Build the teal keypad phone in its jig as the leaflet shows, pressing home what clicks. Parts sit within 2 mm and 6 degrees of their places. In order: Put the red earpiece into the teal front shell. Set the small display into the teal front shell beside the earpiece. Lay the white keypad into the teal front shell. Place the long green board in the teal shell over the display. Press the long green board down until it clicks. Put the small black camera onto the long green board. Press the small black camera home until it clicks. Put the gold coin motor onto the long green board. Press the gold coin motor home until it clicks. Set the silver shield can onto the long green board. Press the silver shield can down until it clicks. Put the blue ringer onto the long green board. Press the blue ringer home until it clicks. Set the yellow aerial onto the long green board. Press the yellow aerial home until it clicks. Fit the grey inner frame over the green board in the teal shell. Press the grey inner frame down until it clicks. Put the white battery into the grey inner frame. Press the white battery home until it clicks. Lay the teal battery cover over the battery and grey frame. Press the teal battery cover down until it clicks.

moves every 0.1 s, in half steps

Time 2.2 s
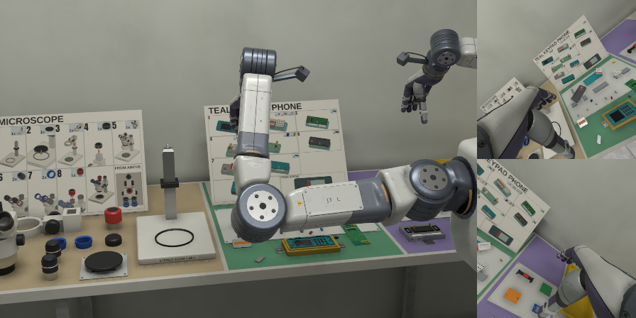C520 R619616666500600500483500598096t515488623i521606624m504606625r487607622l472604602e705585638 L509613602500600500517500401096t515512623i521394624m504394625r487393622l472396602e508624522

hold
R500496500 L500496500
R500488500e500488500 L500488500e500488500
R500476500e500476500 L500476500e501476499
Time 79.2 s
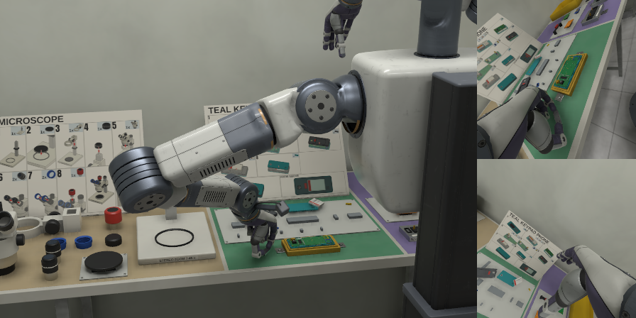C520 R561570657500600500483500598096t515488623i521606624m504606625r487607622l472604602e648539628 L515683596501600499456500410014t517474607i517433608m507456568r490459561l479460555e455604515

L553470529500456497500
L557478531500452497500
L557482531500452497500
L557486531500454497500
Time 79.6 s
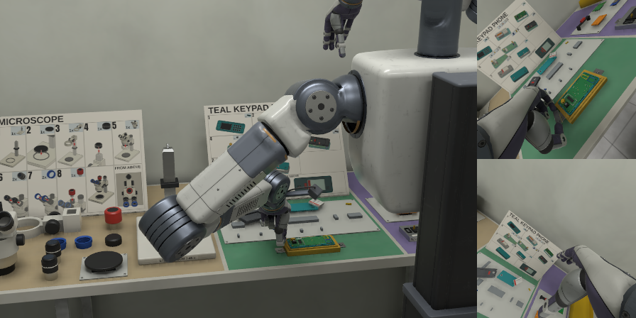C520 R561570657500600500483500598096t515488623i521606624m504606625r487607622l472604602e648539628 L527678603504600500488501401014t517474607i517433608m507456568r490459561l479460555e469627512

L560490531500454497500
L549498525500460497500
L536506518500466497500
L517506509
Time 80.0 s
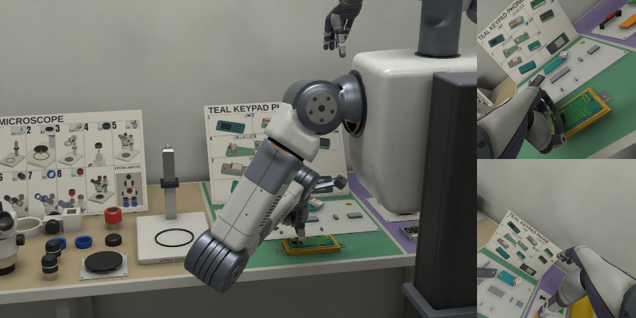C520 R562570657500600500483500598096t515488623i521606624m504606625r487607622l472604602e648539628 L537678607506600501516500401014t517474607i517433608m507456568r490459561l479460555e488645515

L506504503500494500500
hold
hold
L500500500500500500500
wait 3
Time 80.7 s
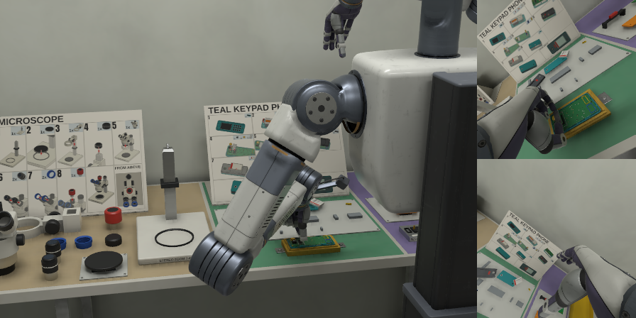C520 R561570657500600500483500598096t515488623i521606624m504606625r487607622l472604602e648539628 L537678608506600502516501401014t517474607i517433608m507456568r490459561l479460555e491647515

L500512500500502506500
L503524500500502508500
L503524500500502508500
L500516500
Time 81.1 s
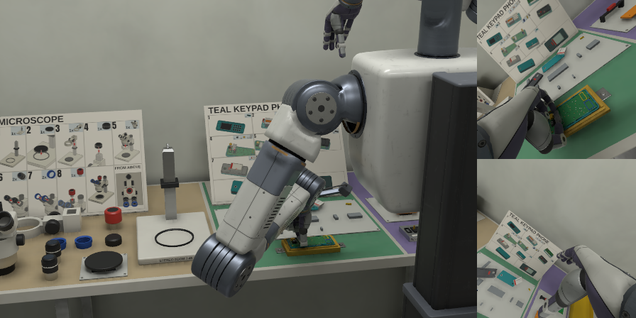C520 R561570657500600500483500598096t515488623i521606624m504606625r487607622l472604602e648539628 L537682608501600501515501401014t517474607i517433608m507456568r490459561l479460555e492647515

L500508500
hold
hold
Lt501498499i501503499
hold
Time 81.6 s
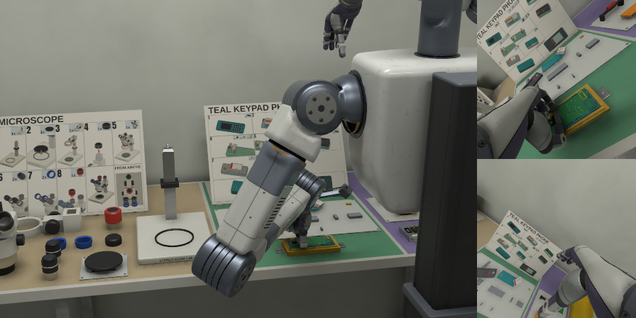C520 R561570657500600500483500598096t515488623i521606624m504606625r487607622l472604602e648539628 L537683608501600501515501401014t517474607i517433608m507456568r490459561l479460555e492647515

Lt500499499i500502499
L500500500t499500500i499500500
L500498500t499503500i499498500
Lt499505501i499496500
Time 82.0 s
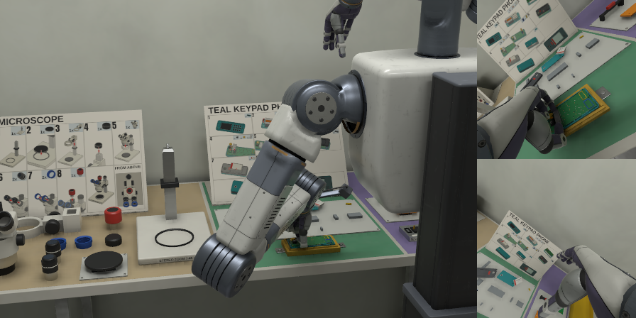C520 R561570657500600500483500598096t515488623i521606624m504606625r487607622l472604602e648539628 L537683608501600501515501401015t517475607i517433608m507456568r490459561l479460555e492647515

L500494500t500504500i500495500m500500501r500500501
L500488500t500501500i500497500m500500503r500500502l500500502
L493484501m500500504r500501503l500501502
L482486501499500501500m500500504r500501503l500501502
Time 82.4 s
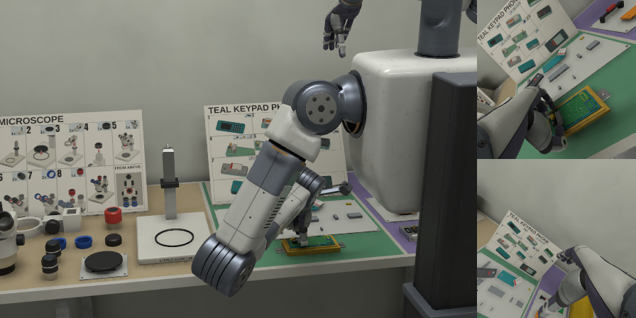C520 R561570657500600500483500598096t515488623i521606624m504606625r487607622l472604602e648539628 L537681607501600501515501401021t517478607i517429608m507456570r490459562l479460556e492647516

L480490500497500503500r500501503l500500502
hold
Lm500500501l500500502
hold
hold
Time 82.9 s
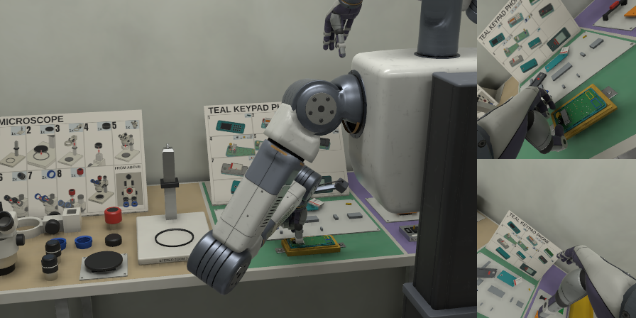C520 R561570657500600500483500598096t515488623i521606624m504606625r487607622l472604602e648539628 L534679607500600500515500401020t517478607i517429608m507456574r490460566l478461559e490646516

hold
Lt500499500i500502500
L503500500t501495500i501505500
L506502500i501505500
L507502502i500505500
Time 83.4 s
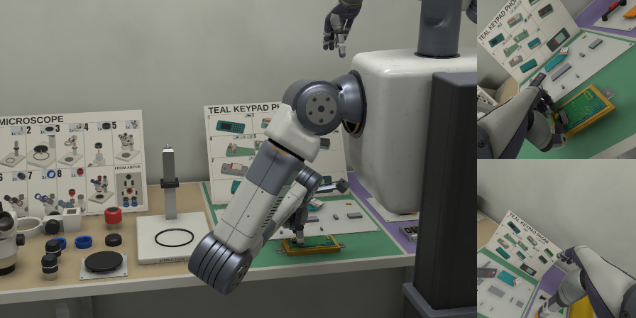C520 R561570657500600500483500598096t515488623i521606624m504606625r487607622l472604602e648539628 L535680607500600500515500401015t517474607i518433608m507456574r490460566l478461560e490647516

L506502503i500505500
L506502503t500499500i500505500
L506504500t500498500i501505500
L506504500t500497500i501506500
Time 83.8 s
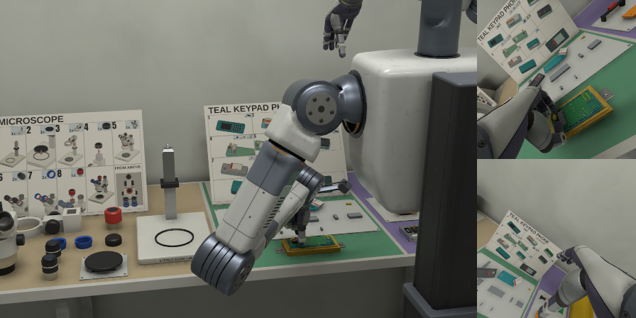C520 R561570657500600500483500598096t515488623i521606624m504606625r487607622l472604602e648539628 L536680608500600500515500401010t518472607i518438608m507456574r490460566l478461560e491648517

L506504500t500496500i501505500
L504504501t500496500i500505500
L503504500t500496500i500505500
L500504500t500496499i500505499
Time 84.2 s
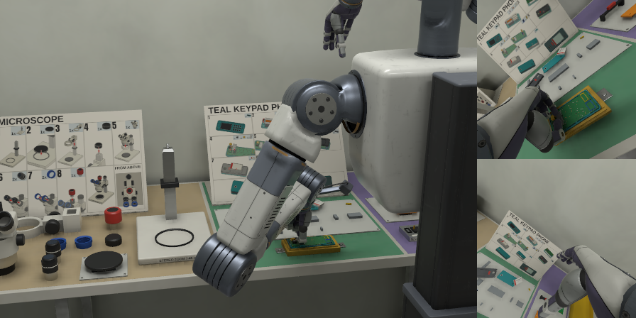C520 R561570657500600500483500598096t515488623i521606624m504606625r487607622l472604602e648539628 L537681608500600500515500401002t517467607i519444608m507456574r490460566l478461560e492648517

L500506500499498499500t500496499i501505499
L499512499499490499500t500496499
L500518497500484500500t500497500
L500522497501482501500t500497500
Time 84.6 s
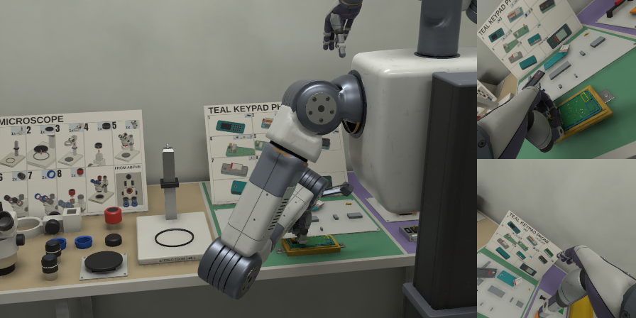C520 R561570657500600500483500598096t515488623i521606624m504606625r487607622l472604602e648539628 L537683608500600500521500402000t517463606i520449607m507456574r490460566l478461560e495649516

L500528494499482501500t500497501
L499536493497484500500
L499540493497488500500t501497501
L499540493
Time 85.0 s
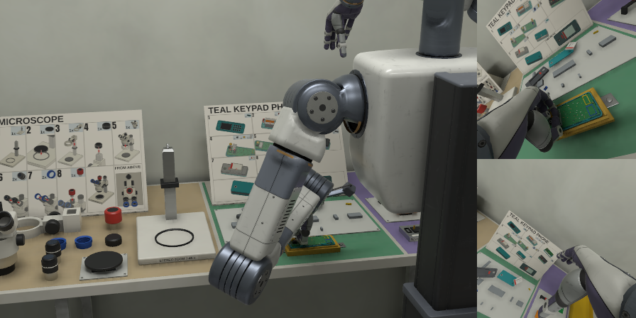C520 R562570656500600500483500598096t515488623i521606624m504606625r487607622l472604602e648539628 L537683608501600503532503405000t516460604i520449605m507456574r490460566l478461560e499651514

hold
L497540494493500501500t501499503
Lt501502502i499498503
L497536494493502501500t502498500i500501501m500500499r500500499l501500499
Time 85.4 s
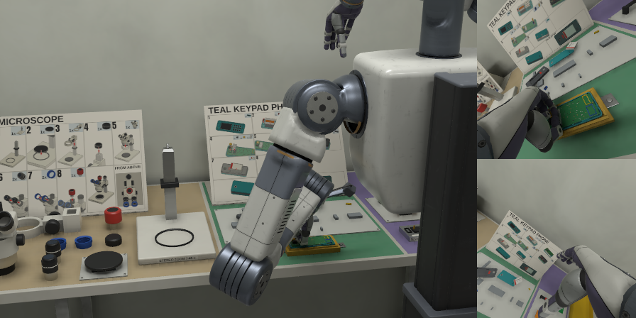C520 R562570656500600500483500598096t515488623i521606624m504606625r487607622l472604602e648539628 L537684608501600503532502405000t516460603i520449604m507456574r490460566l478461560e500651514

L499514499493518501500t501501501i499498502
L499488501493534501500t501506504i498492504m499500500r499500500
L494468511496536501500t501511505i498487504r500500501l500500501
L488454522499532501500t500510504i498487503r500500501
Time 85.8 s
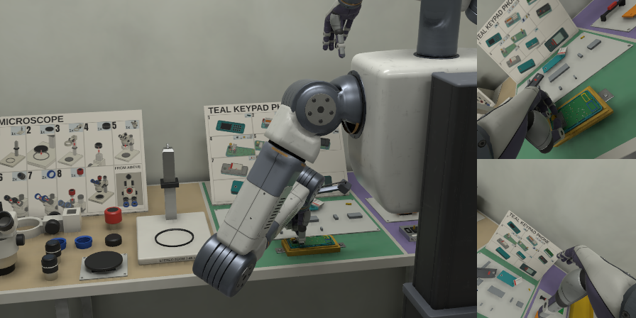C520 R561570657500600500483500598096t515488623i521606624m504606625r487607622l472604602e648539628 L536680609500600500512500401005t518468607i518439607m506456574r490460566l479461559e492648517

L484464535500536500500t500506501
L476482548500544500500t500502499
L472496555500550500500
L471500556500550500500
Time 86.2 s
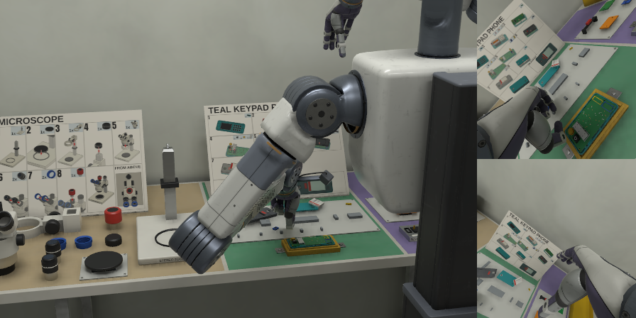C520 R561570657500600500483500598096t515488623i521606624m504606625r487607622l472604602e648539628 L531676619500600499480499402011t518471606i517434608m506456574r490460566l479461560e480641527

L471502556501550499500
L471504553501550499500
L471508553500552500500
L472512552500550500500
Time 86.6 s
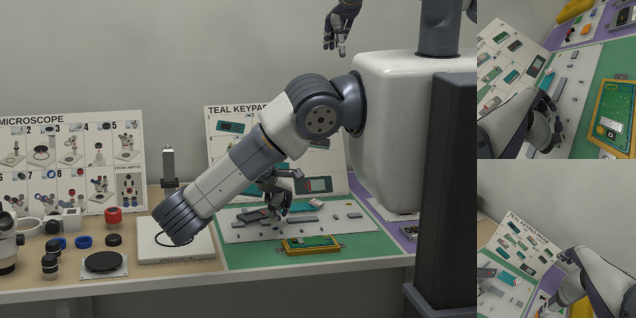C520 R561570657500600500483500598096t515488623i521606624m504606625r487607622l472604602e648539628 L525677630499600500446499416011t518471606i517434608m506456574r490460566l479461560e471632538

L478514546500544497500
L484518532500536497500
L491512517500522500500
L497506506
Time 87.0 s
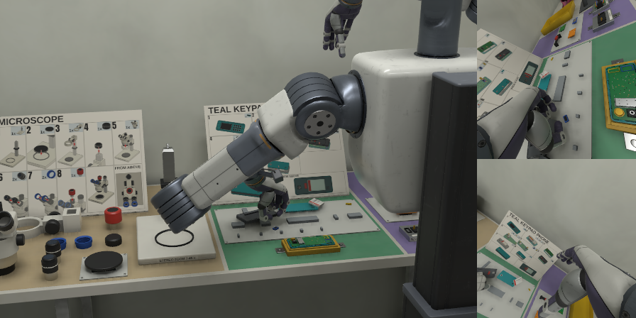C520 R561570657500600500483500598096t515488623i521606624m504606625r487607622l472604602e648539628 L522680636500600500430500429011t518471606i517434608m506456574r490460566l479461560e470629546

hold
hold
hold
L503514497501504499500
L506528494501506499500
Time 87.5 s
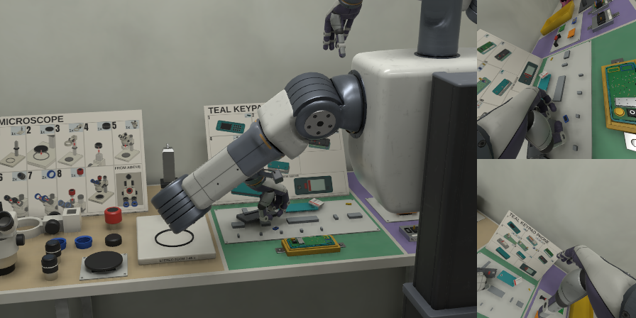C520 R561570657500600500483500598096t515488623i521606624m504606625r487607622l472604602e648539628 L522680636500600500430500429011t518471606i517434608m506456574r490460566l479461560e470630546

L504534493
L503528497500502500500
L501524499
L501518499
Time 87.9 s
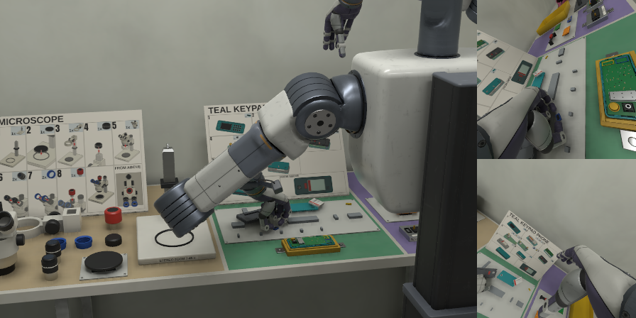C520 R561570657500600500483500598096t515488623i521606624m504606625r487607622l472604602e648539628 L523687635501600500428500431011t518471606i517434608m506456574r490460566l479461560e471632546

L499512499
hold
hold
hold
Lt500495500i501505500
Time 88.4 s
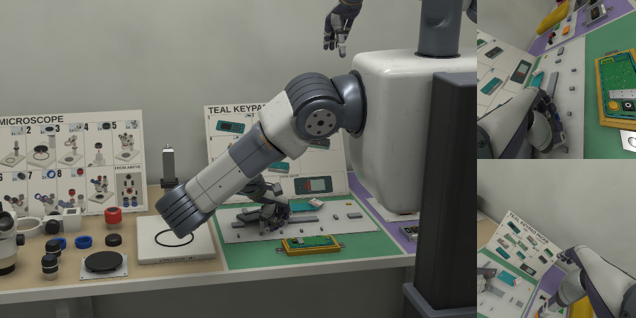C520 R561570657500600500483500598096t515488623i521606624m504606625r487607622l472604602e648539628 L523688635501600500428501431011t518471606i518434607m506456574r490460566l479461560e472632546

hold
hold
Li500504500
Li500504500
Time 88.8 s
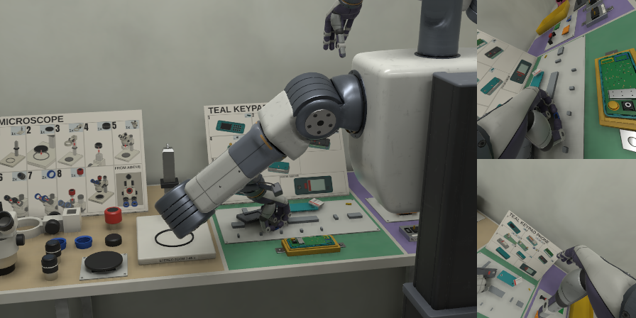C520 R561570657500600500483500598096t515488623i521606624m504606625r487607622l472604602e648539628 L523688635501600500428501431004t518466606i519439607m506456574r490460566l479461560e472632546

Lt500502500i499500500
Lt500501499i500501499m500500499r500500499l500500498
Lm500500497r500500497
Lt500499500i500502500l501500497
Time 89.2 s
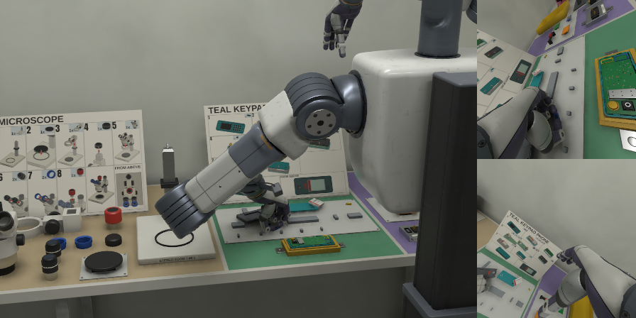C520 R561570657500600500483500598096t515488623i521606624m504606625r487607622l472604602e648539628 L523688635501600500428501431004t518468606i518440607m506456573r490460565l479461559e472632546

L500502500m500500497r500500497
Lm500500497r500499498l501499498
Lt500498500i500502500
Lt500498499r500499498l500499499
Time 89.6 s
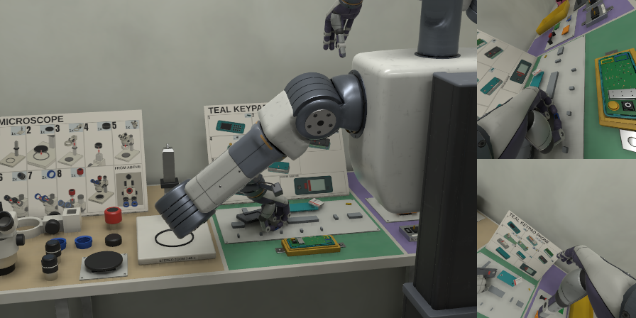C520 R561570657500600500483500598096t515488623i521606624m504606625r487607622l472604602e648539628 L523688635501600500428501431004t518467606i518441607m506456569r490460562l479461556e472632546

L500502500
L499494499
L503484497
L516472488500488500500
L530466474499476499500
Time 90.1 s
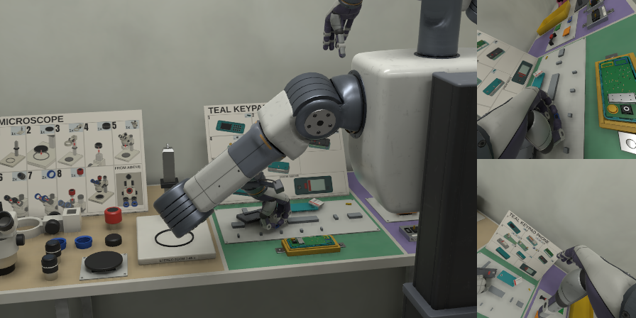C520 R561570657500600500483500598096t515488623i521606624m504606625r487607622l472604602e648539628 L524685634501600500430500429003t518467606i518441608m506456568r490459561l479460555e471631545

L545470460499462499500
L555476453499450499500
L562482449497446497500
L559484449499444496500
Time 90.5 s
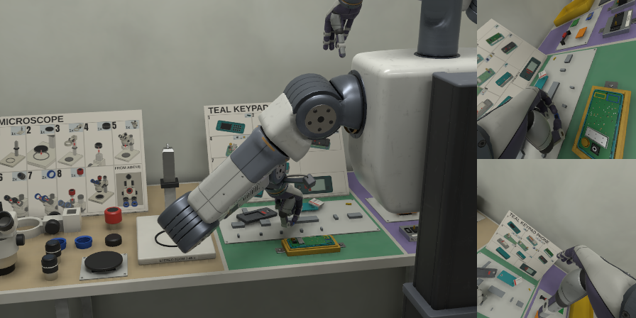C520 R561570657500600500483500598096t515488623i521606624m504606625r487607622l472604602e648539628 L533680626502600499451500413003t518467606i518441608m506456568r490459561l479460555e475637537

L559488449499444496500
L559490449500444497500
L560494447500444497500
L559496449500446497500
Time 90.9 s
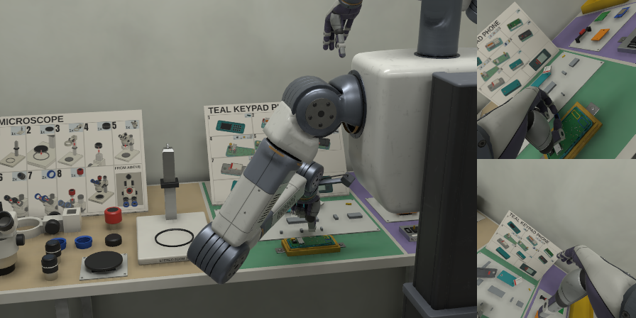C520 R561570657500600500483500598096t515488623i521606624m504606625r487607622l472604602e648539628 L546678615505600500489501401003t518467606i518441608m506456568r490459561l479460555e492649527

L547502460500452497500i500503499l500500499
L533508474500464500500
L516508488500480500500
L506504494
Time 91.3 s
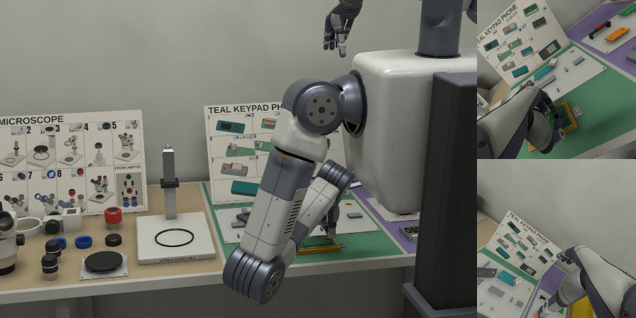C520 R562570657500600500483500598096t515488623i521606624m504606625r487607622l472604602e648539628 L555678608507600502521501402003t518467606i518441608m506456568r491459560l479460555e507655520

hold
hold
hold
L500514500499498504500
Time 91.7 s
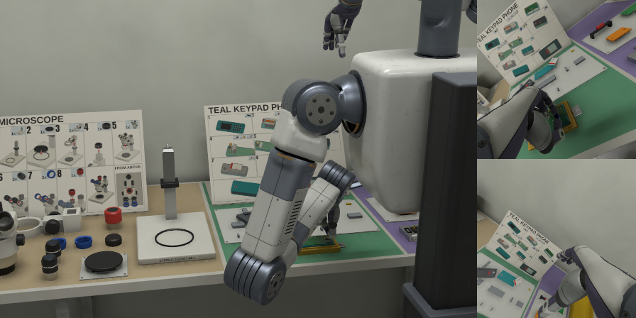C520 R561570657500600500483500598096t515488623i521606624m504606625r487607622l472604602e648539628 L554678608507600502521501402003t518467606i518441608m506456568r491459560l479460555e507655520

L503528500498498507500
L503526500500498506500
L500516500
L499508499
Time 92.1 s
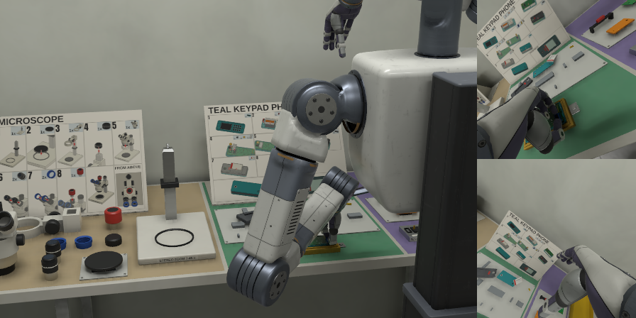C520 R561570657500600500483500598096t515488623i521606624m504606625r487607622l472604602e648539628 L555683608503600502522501403003t518467606i518441608m506456568r491459560l479460555e508655519

L499504499
hold
hold
L500500500t500499500i500502499
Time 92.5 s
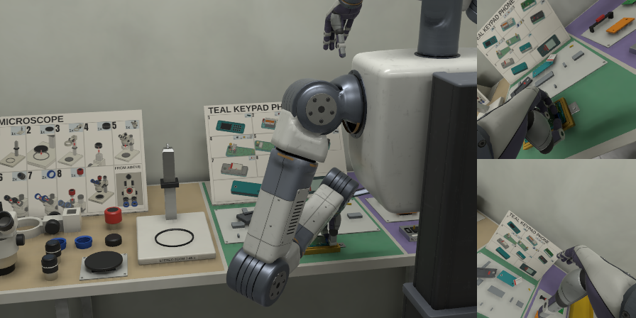C520 R561570657500600500483500598096t515488623i521606624m504606625r487607622l472604602e648539628 L555683608503600502522501403003t518467606i518441608m506456568r491459560l479460555e508655519

Lt501500500i500501500
L500498500t500502500i500498500
L500496500t500504501i500496500
L500492500t500503500
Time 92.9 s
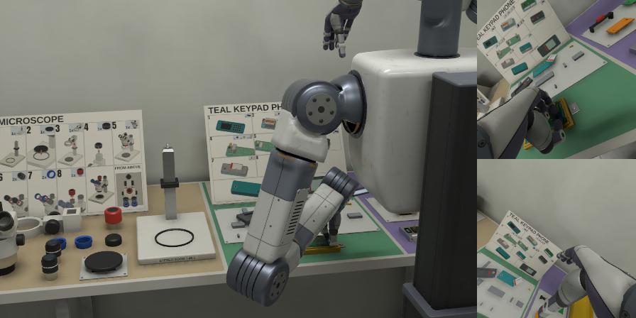C520 R561570657500600500483500598096t515488623i521606624m504606625r487607622l472604602e648539628 L555683608503600502522501403007t518469606i518438608m506456568r491459560l479460555e508655519

L499486501i500497500m500500502r500500502l500500502
L492484500499500504500m500500504
L486484500496500507500m500500505r499500503l500500503
L487490498
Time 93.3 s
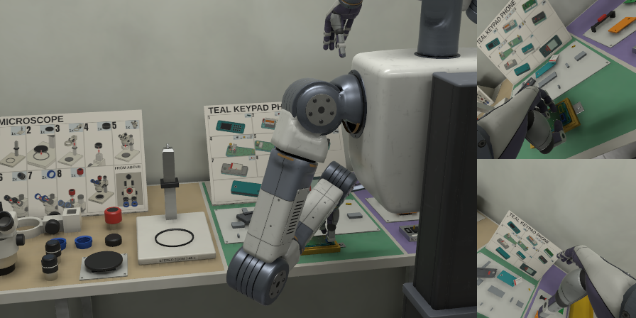C520 R561570657500600500483500598096t515488623i521606624m504606625r487607622l472604602e648539628 L553679607500600500522500402009t518470606i518436608m506457573r490459563l478460557e508655520

L494496500r500500502l500500502
Li499500500m500500501r500500502
hold
Lr500500502l501501501
Lr500501501
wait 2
L504500501t500495501i501505500
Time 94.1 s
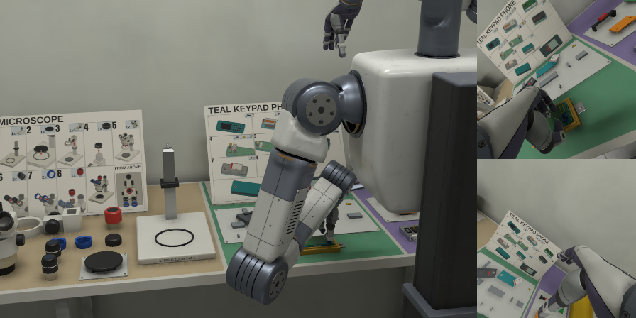C520 R561570657500600500483500598096t515488623i521606624m504606625r487607622l472604602e648539628 L552679607500600500522500402009t518470606i518436608m506457574r490460566l479461559e508655521

L507502504
L508506503t500496500i501505500
L508508503i500506500
L507510502t499499500i500505500
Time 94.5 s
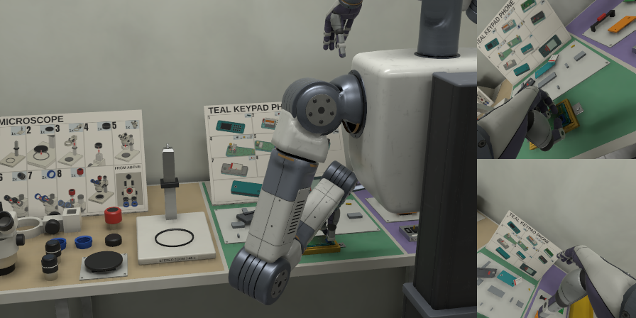C520 R561570657500600500483500598096t515488623i521606624m504606625r487607622l472604602e648539628 L554680608500600500522500403001t518465606i518442608m506457574r490460566l479461559e509656521

L503510500500498500500t499503500i500506500
L500514497500492500500t500504500i501506499
L500518497500484500500t501497498i501504497
L500520497500482500500t500496500i500503499
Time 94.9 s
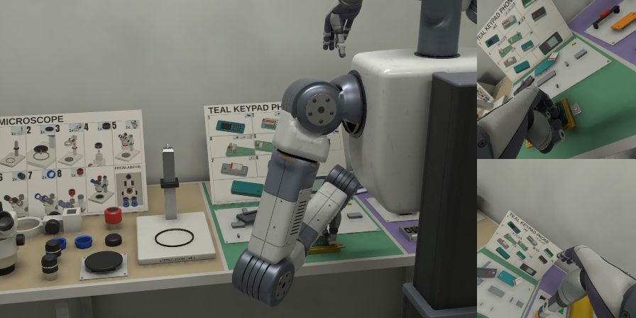C520 R561570657500600500483500598096t515488623i521606624m504606625r487607622l472604602e648539628 L554682608500600500526500403000t517468606i519448608m506457574r490460566l479461559e512656520

L500524494499486501500i500501501
L499528496499488501500t500497501
L497534494497490500500t501497502e503500492
Lt501497502
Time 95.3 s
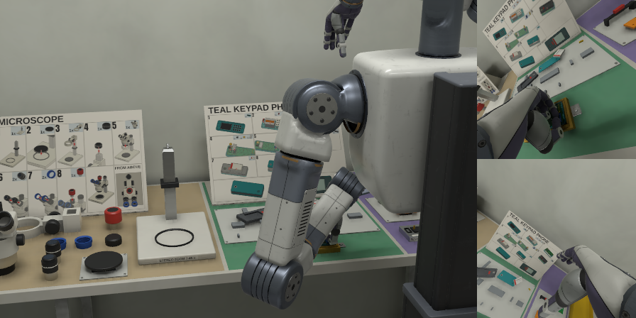C520 R562570656500600500483500598096t515488623i521606624m504606625r487607622l472604602e648539628 L554683608501600502537502407000t517463604i520449605m506457574r490460566l479461559e515657519

L497534494
hold
Li499497503
L497530497494504503500t501506503i498488503
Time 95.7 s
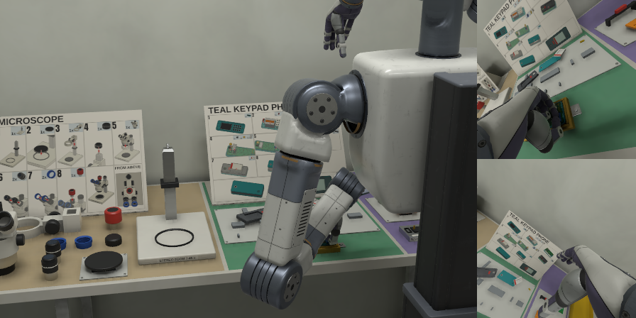C520 R562570656500600500483500598096t515488623i521606624m504606625r487607622l472604602e648539628 L554683608501600502537502407000t517462604i520449605m506457574r490460566l479461559e515657519

L497510500494518503500t501507503i498486504
L498486507497532503500t501509504i497485505
L505466523499530501500t501509505i497487505
L513456540500522500500t500505502i499497501
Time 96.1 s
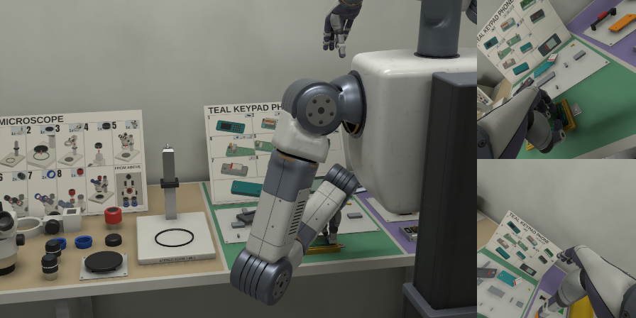C520 R561570657500600500483500598096t515488623i521606624m504606625r487607622l472604602e648539628 L554681610500600500522500402009t518470607i517434609m506457574r490460566l479461559e510656523

L523466564500516500500t500499500i501503500
L529482585499514501500i501505499
L533492598500514500500t500497499
L533498598500514500500i500502499e519494595
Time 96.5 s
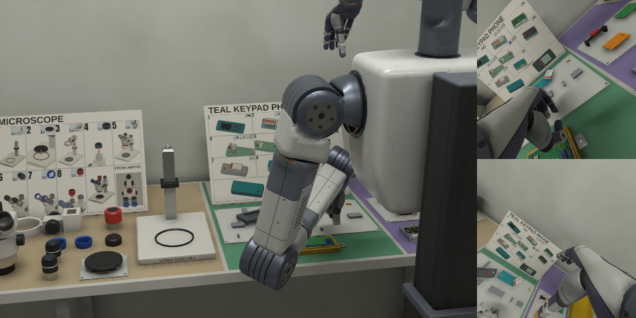C520 R562570657500600500483500598096t515488623i521606624m504606625r487607622l472604602e648539628 L560676625500600499511500401007t518469607i518437608m506457574r490460566l479461559e515658540

L533500598501514499500e498480605
L533500598501514499500e485468611
L532502597501514499500e489464604
L532506597500514500500e511468589
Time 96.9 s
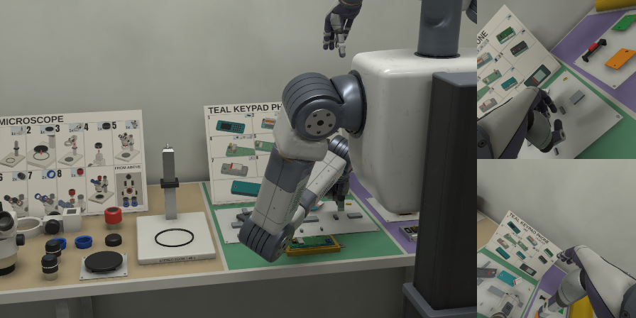C520 R561570657500600500483500598096t515488623i521606624m504606625r487607622l472604602e648539628 L566676643500600500502500400006t518468607i518438608m506457574r490460566l479461559e514652562

L533508598500514500500e528470578
L535506597501514499500
L532508591501514499500
L527512580501512499500
